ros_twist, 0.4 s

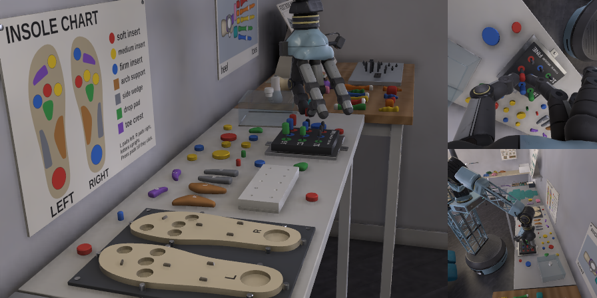R 810 -258 885, -6 3 -100, -88 47 7, 10, tips 0 -18 176, 30 118 162, 0 15 179, -30 118 163. Base. Camera 154 814 1210, 61 -72 -32, -77 -64 -3

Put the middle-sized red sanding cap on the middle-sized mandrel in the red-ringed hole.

twist: {linear: {x: 0.001, y: 0.000, z: -0.038}, angular: {x: 0.00, y: 0.00, z: 0.00}}
gripper: {position: 0.007}
thumb: {thumb_x: 0.000, thumb_y: 0.000, thumb_z: 0.000}
index: {index_x: 0.000, index_y: 0.000, index_z: 0.000}
middle: {middle_x: 0.000, middle_y: 0.006, middle_z: 0.003}
ring: {ring_x: 0.000, ring_y: -0.004, ring_z: 0.003}
cmd_vel: {linear: {x: 0.000, y: 0.000}, angular: {z: 0.000}}
